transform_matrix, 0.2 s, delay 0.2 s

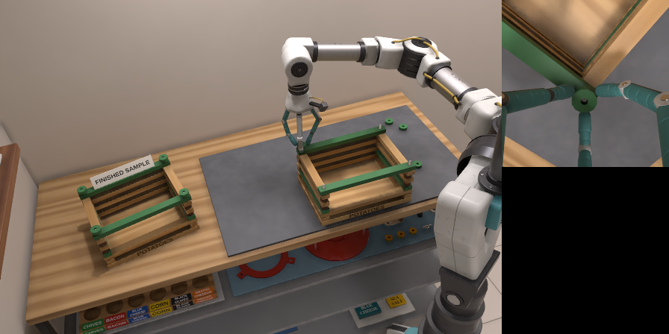R 595 -105 176, 0 0 -100, 40 92 0, 29, tips 0 -21 199, 18 10 200, -19 10 200. Base. Camera -151 800 1144, 55 -50 -66, -74 -67 -11
matrix: -0.915 0.403 -0.002 0.595 0.403 0.915 0.002 -0.105 0.003 0.001 -1.000 0.176; gripper: 0.029; thumb: 0.000 -0.021 0.199; index: 0.018 0.010 0.200; middle: -0.019 0.010 0.200
base: 0.000 0.000 0.000

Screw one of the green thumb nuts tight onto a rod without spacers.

matrix: -0.853 -0.522 0.000 0.595 -0.522 0.853 0.000 -0.105 0.001 0.000 -1.000 0.176; gripper: 0.035; thumb: 0.000 -0.023 0.199; index: 0.021 0.012 0.200; middle: -0.021 0.012 0.200
